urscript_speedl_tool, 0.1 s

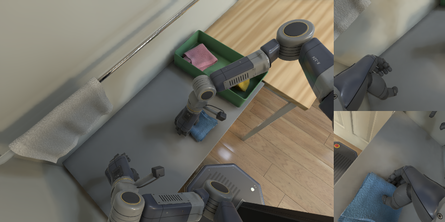R 87 754 247, 22 97 13, -69 25 -68, 34, tips 15 25 124, 21 72 125, 4 75 125, -13 70 122, -28 73 109. L -139 646 65, 8 99 6, 61 0 -79, 45, tips 15 -17 124, 21 -77 125, 4 -77 125, -12 -77 122, -28 -80 109. Camera 775, -2 92 40, 100 3 0

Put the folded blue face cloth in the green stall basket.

speedl(in_tool([-0.006, -0.006, 0.001, 0.14, -0.02, 0.02]), a=5) # right
rq_move(220) # right
set_thumb([0.000, 0.020, -0.011]) # right
set_index([0.000, -0.009, -0.002]) # right
set_middle([0.000, -0.012, -0.002]) # right
set_ring([0.000, -0.012, 0.000]) # right
set_little([-0.002, -0.012, 0.000]) # right
speedl(in_tool([0.000, 0.000, 0.000, 0.00, 0.00, 0.00]), a=5) # left
rq_move(136) # left
set_thumb([0.000, 0.000, 0.000]) # left
set_index([0.000, 0.000, 0.000]) # left
set_middle([0.000, 0.000, 0.000]) # left
set_ring([0.000, 0.000, 0.000]) # left
set_little([0.000, 0.000, 0.000]) # left
